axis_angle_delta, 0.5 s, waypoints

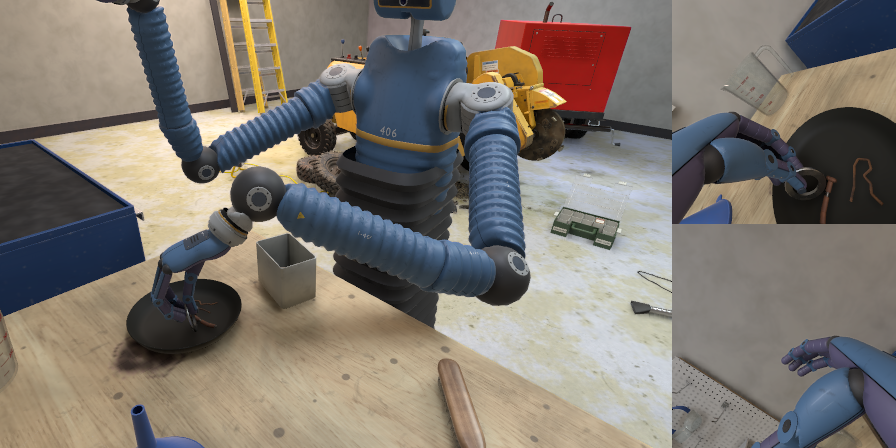R 778 -282 566, 51 85 13, 86 -50 -6, 116, tips 15 -27 139, 23 111 142, 6 111 142, -11 111 137. L 874 92 54, 13 -7 -99, -87 47 -15, 2, tips 15 -32 144, 23 -49 142, 6 -50 142, -10 -54 137. Camera 1169 625 512, -71 -54 -46, -62 79 3

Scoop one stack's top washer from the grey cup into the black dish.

right position: 0.0 -0.1 -0.1; rotation: -0.93 -0.10 0.36 0.1
left position: 2.0 -1.0 -1.3; rotation: 0.47 0.88 0.01 8.3; gripper: 0.0; thumb: 0.1 -0.5 0.0; index: -0.1 0.3 -0.1; middle: 0.0 0.2 -0.1; ring: 0.0 0.1 0.0
